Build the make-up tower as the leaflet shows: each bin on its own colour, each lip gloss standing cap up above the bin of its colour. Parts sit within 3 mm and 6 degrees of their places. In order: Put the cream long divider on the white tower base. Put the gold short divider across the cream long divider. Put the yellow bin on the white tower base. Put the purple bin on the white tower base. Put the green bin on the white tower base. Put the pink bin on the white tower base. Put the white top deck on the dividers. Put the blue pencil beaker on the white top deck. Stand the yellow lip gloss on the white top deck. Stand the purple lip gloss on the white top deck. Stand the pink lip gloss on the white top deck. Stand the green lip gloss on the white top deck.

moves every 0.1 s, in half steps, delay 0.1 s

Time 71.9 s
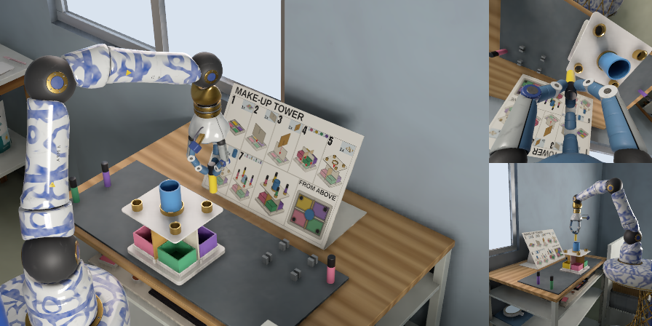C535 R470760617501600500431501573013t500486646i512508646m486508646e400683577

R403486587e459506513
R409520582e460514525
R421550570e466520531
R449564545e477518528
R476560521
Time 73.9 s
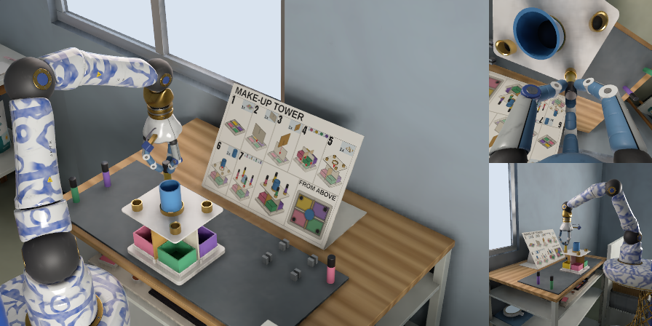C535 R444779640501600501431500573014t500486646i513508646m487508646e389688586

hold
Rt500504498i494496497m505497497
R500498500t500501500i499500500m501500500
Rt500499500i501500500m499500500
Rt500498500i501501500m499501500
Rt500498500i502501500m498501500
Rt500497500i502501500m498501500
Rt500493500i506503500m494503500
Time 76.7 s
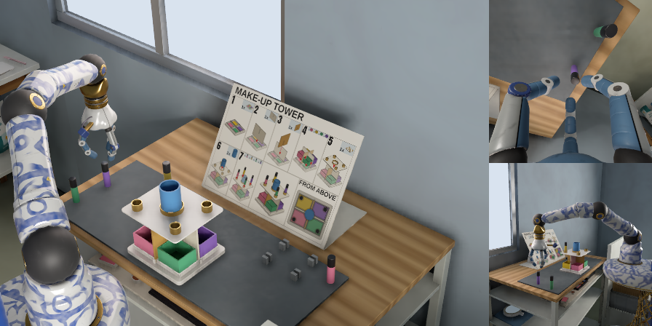C535 R395801690501600500432501573040t500472647i524514647m476514646e374721612

hold
R500500500
hold
R500502500t500503500i497498500m502499500
R500514500t500505500i495497500m504498500
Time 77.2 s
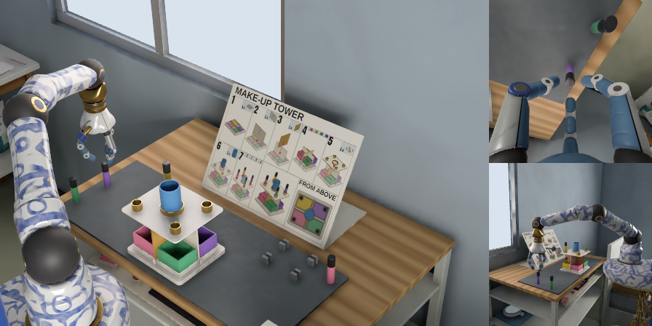C535 R394804691500600501432500573040t500472647i524514647m476514646e374724614

R501528499
R503534500t500505500i495497500m504498500
R501534499t500505500i495497500m504498500
R500526500t500505500i495497500m504498500
R500514500t500505500i495497500m504498500
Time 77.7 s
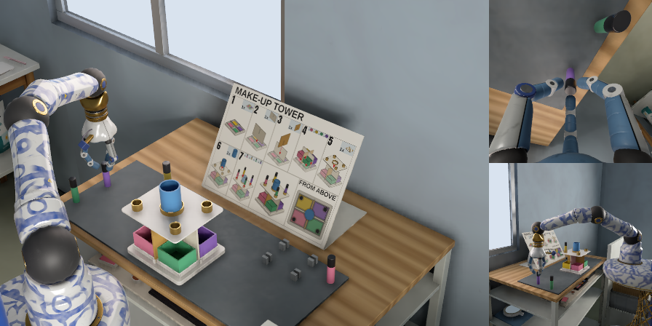C535 R394812691500600501432500573024t500481647i517509647m482511646e373727615

Rt500505500i495497500m504497500
Rt500505500i495497500m504497500
R500500500t500503500i497498499m504497500
Rt500501500m501499500
Rt500506497i491495495m507496496
Rt500511494i485492491m513493492
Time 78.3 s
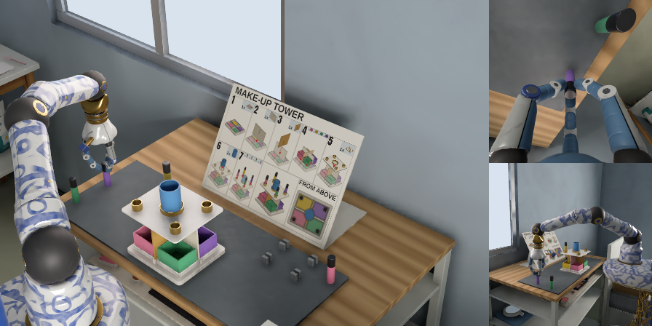C535 R394812691500600501432500573016t500484647i513508647m485509647e373727615

R500494500t500514493i482490489m516491490
R500466500t500509495i488493493m511494494
R500432500t500508496
R501400499e506464486
R503380497e509462483
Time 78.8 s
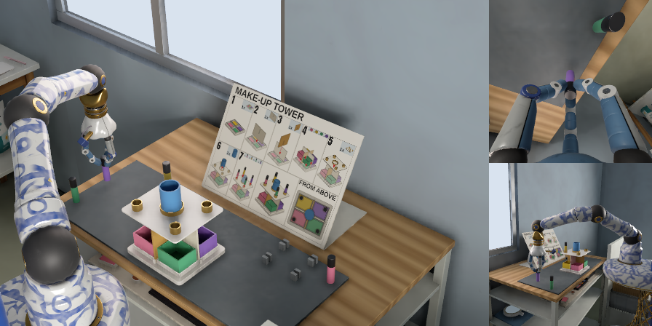C535 R394806691500600501431500573014t500485646i512507647m486508646e374724614

R510374490t500509496i487493493m511493494e514456480
R523378477t500511495i485492492m513492493e518450476
R543390458t500512494i484491491m514491492e517442466
R560406441t500513494i483491490m515491491e516436456
R572422428e516432451
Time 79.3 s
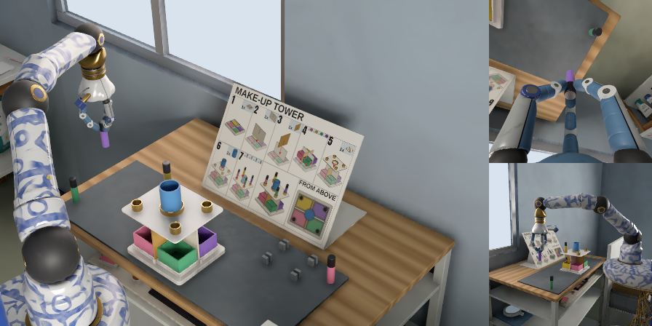C535 R399775687500600501432499573013t500486646i512507647m486508646e377711607

R580434421e519434448
R587446417e521442448
R587456414e524448448
R589464411e526452449
R592468411e528458452
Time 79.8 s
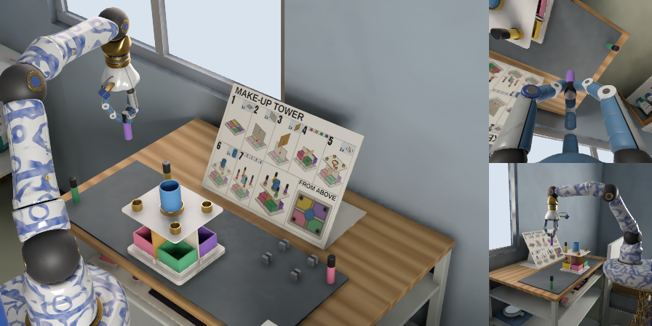C535 R421757664500600501431499573013t500486646i512507646m486508646e383692590

R594476410e530464453
R594484410e533468456
R594492410e531472461
R594498410e531478466
R592510408e531484472
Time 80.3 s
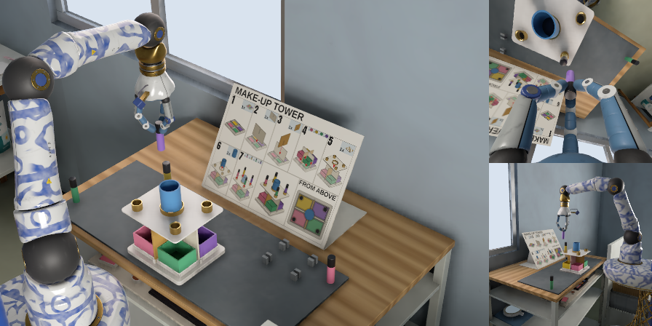C535 R445753641500600501432499573013t500486646i512507646m486508646e392684579

R591524410e533490479
R584544420e531496492
R572562431e528504506
R547568456e518508516
R523560477e508508517
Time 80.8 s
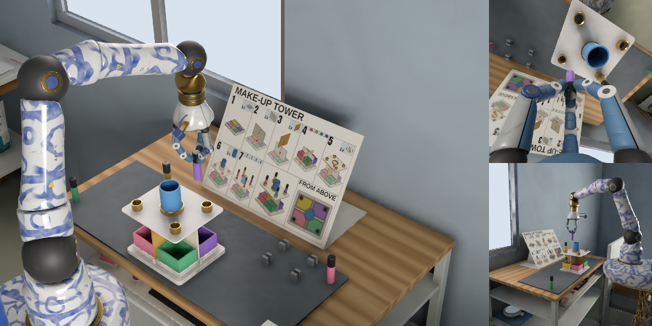C535 R467763620500600501432499573013t500486646i512507646m486508646e400683578

R507536493
hold
Rt500510495i486492492m513492493
Rt500508496i489493494m511494495
R500500500
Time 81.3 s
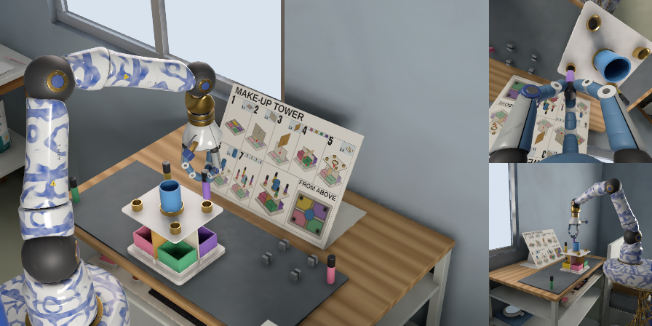C535 R468769619501600500432500573013t500486646i512507647m486508646e400684580

Rt500509496m511494494
R499504499
R497514497
R497522497
R499526499
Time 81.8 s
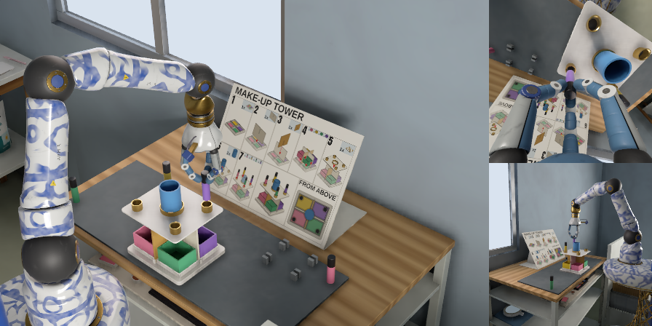C535 R468771618501600500432500573014t500485646i512507647m486508646e400684580

R500526500
R501524501
R500520500
R500514500
R500508500
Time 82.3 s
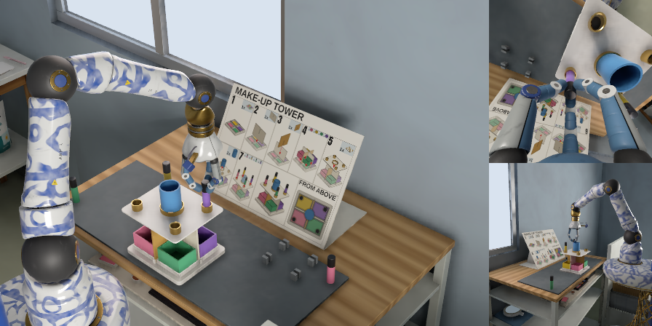C535 R468778618501600500432500573014t500485646i512507647m486508646e401686582

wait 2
Rt500507497i491495496m508495496
Rt500502499i497498499m503498499
R501498499t500499500i501500500m499500500
Rt500499500i501501500m499501500
R500500500t500498500i501501500m498501500
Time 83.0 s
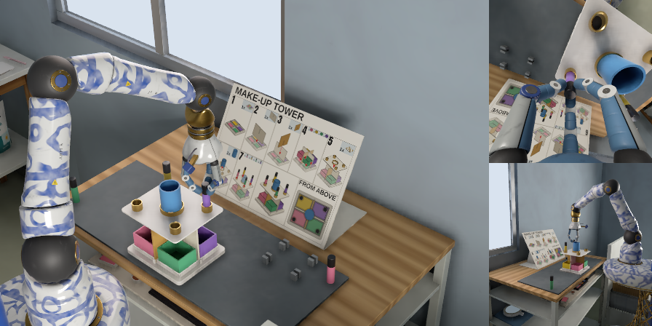C535 R468778618501600500432500573017t500484647i514507647m485509647e401686582

Rt500498500i502501500
Rt500494500i506504500m495503500
Rt500494500i507504499m494503500
Rt500495500m496502500
hold
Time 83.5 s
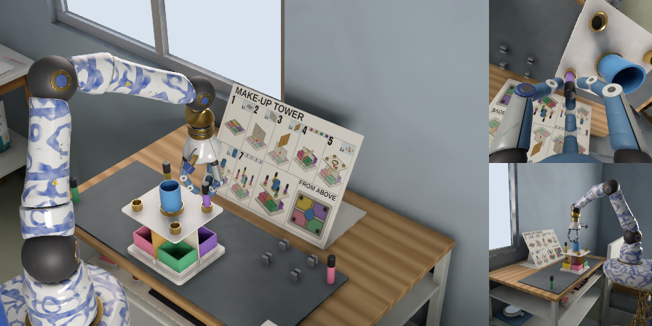C535 R468778618501600500432500573028t500478647i519511647m480512646e401686582

R501494499t500498500i502501500m499501500
R506470497t500495500i504502500m496502500
R514448494i503502500e500494489
R547450482e518504501
R581470471e544516519
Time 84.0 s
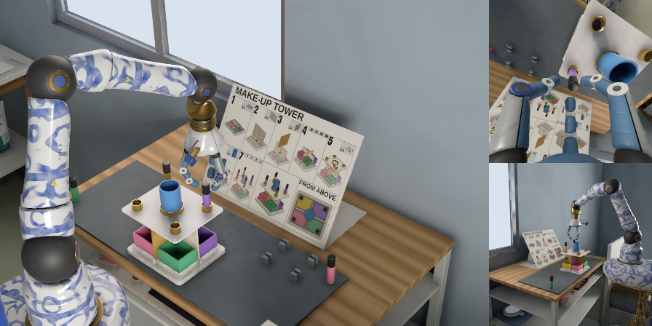C535 R470771617501600501431500573038t500472647i523513646m476514647e401685580

R608498461e566528530
R616520455e582538534
R618536454e590546531
R619546455e596550526
R618552457e599556517
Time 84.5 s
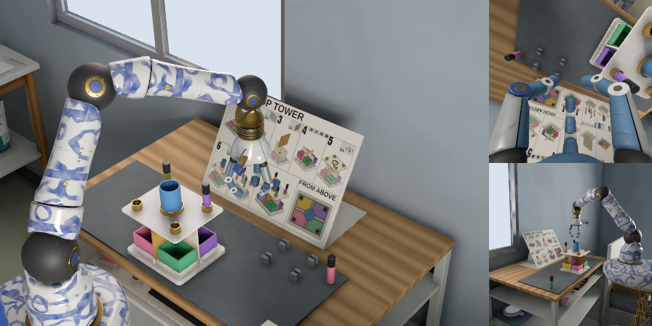C535 R501775606500600500432500573040t500472647i524514646m476514647e424695589

R615558457e600562507
R612562457e599568498
R608568458e599574489
R605574461e596580481
R595578465e589584476
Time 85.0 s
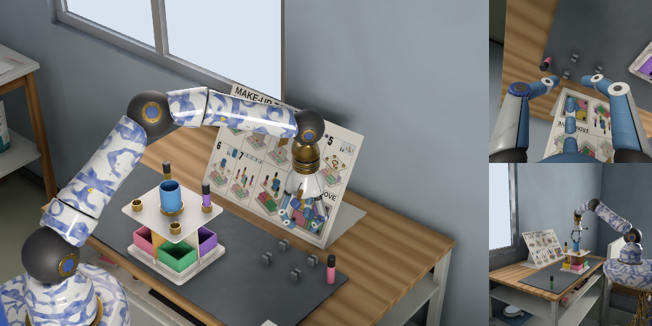C535 R527790595500600500431500573040t500472647i524514646m476514647e445710588

R572572473
R544560485
R520534494
R506512500
hold
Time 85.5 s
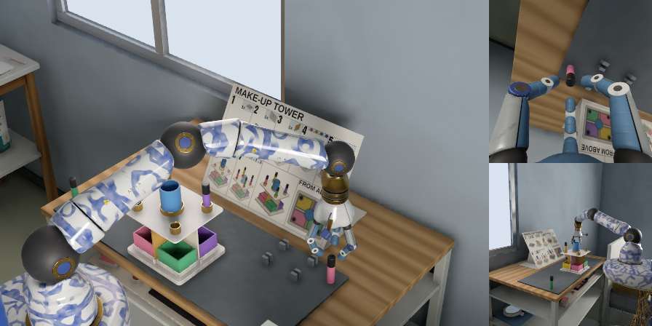C535 R540804590500600500431500573040t500472647i524514646m476514647e461726584

hold
hold
R500514500t500503500i498499500m502499500
R500530500t500506500i496498500m504498500
R500538500m504498500
R499534501t500506500i496498500m504498500
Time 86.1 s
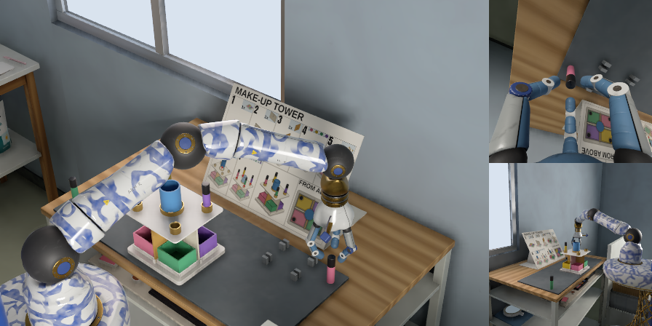C535 R540807591501600500431500573036t500474647i523513646m477513647e461727584

R499524501t500506500i496498500m504498500
R499514501t500506500i496498500m504498500
R500506500t500506500i496498500m504497500
Rt500506500i496498500m504497500
Rt500506500i496498500m504497500
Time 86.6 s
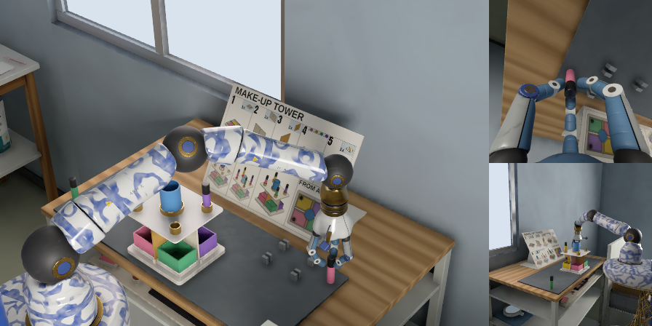C535 R540812591501600500432500573022t500483647i517510646m482510647e461729585

Rt500506500i496498500m505498500
Rt500501499i499499499m502500499
Rt500505497i493495496m507496496
R500494500t500510494i487492492m513492492
R500462500t500513493i483491490m516490490
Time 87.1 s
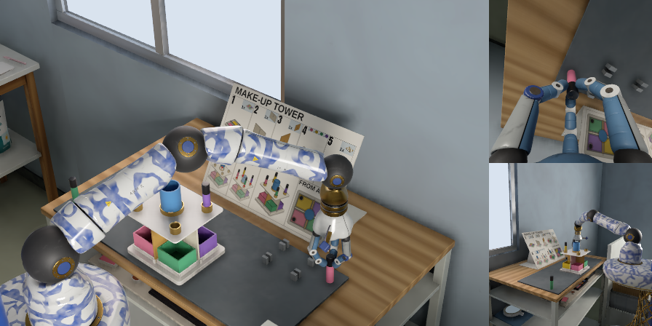C535 R540812591501600500432500573015t500487647i515509647m485509647e461729585

R499426501
R484396504i484492491e476454498
R467382507
R439384515
R415394522
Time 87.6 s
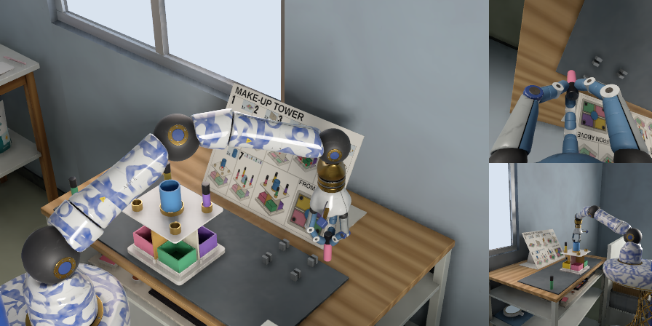C535 R537793592501600500431501573013t500489646i514508646m486508646e456719584

R398410528
R388420529e395422511
R382430532
R378436533
R377444532
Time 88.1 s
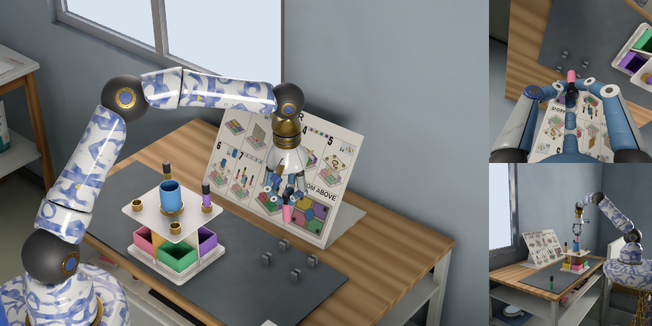C535 R512770599502600501432501573013t500489646i514508646m486508646e431697586

R374450532e398444463
R371454535e403450453
R368458535e414454439
R370464533e430458423
R368470535e448464411
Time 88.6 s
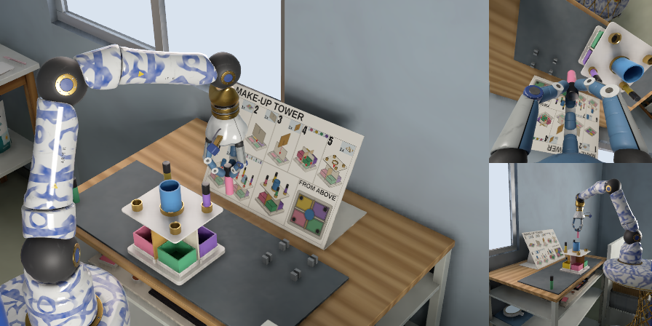C535 R479757607502600501432501573013t500489646i514508646m486508646e405682574

R366478535e471470402
R366488535
R366500535
R370516533
R385542529
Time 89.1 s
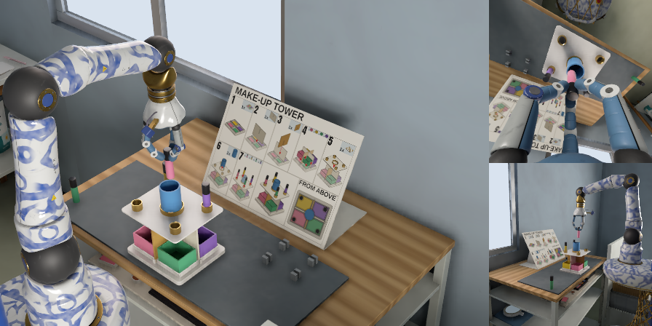C535 R445752616501600501432500573013t500489646i514508646m486508646e400675550

R408566524
R445576515
R477570506
R497542500
R500514500
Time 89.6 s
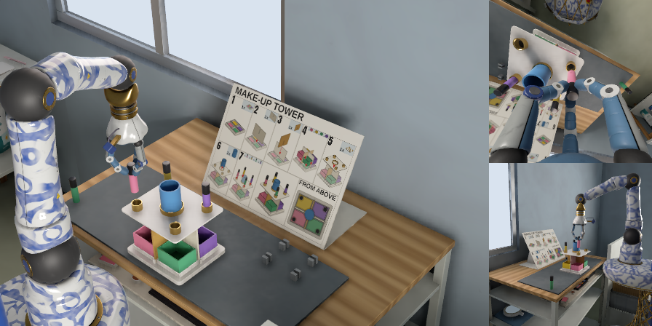C535 R426769622501600500432500573013t500489646i514508646m486508646e397675552

hold
R500500500
R500502500
R503510497
R504520496501500501500
